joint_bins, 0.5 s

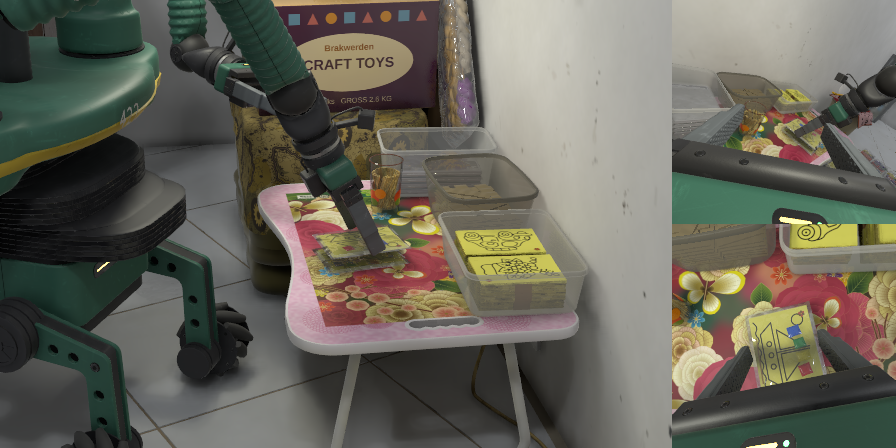R joints -24 62 25 92 93 -20 76, 497 187 300, 35 25 -90, 60 -80 0, 93. L joints 93 58 6 129 71 72 5, 319 383 430, 92 -36 -18, -32 -93 18, 110. Torso joints 158. Camera 940 -1331 984, -28 88 -39, 95 31 1

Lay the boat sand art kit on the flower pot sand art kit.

126 132 126 125 123 130 132 207 128 128 128 128 128 128 128 255 128
